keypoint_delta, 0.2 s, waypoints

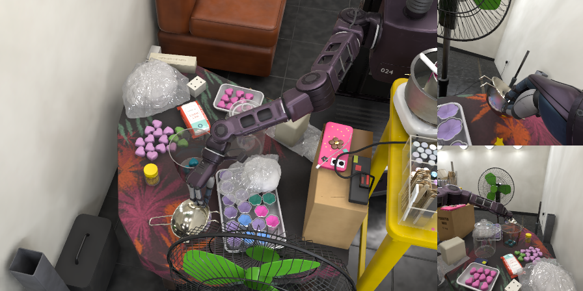R -39 1222 659, 4 90 -43, -73 -27 -63, 0, tips 13 32 105, 20 45 105, 5 43 105, -9 36 47, -19 35 43. Camera 1719, 0 82 57, 100 0 0

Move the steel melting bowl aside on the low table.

R494523466429499511431492513t501509497i498493497m500496498r500500500l501499501
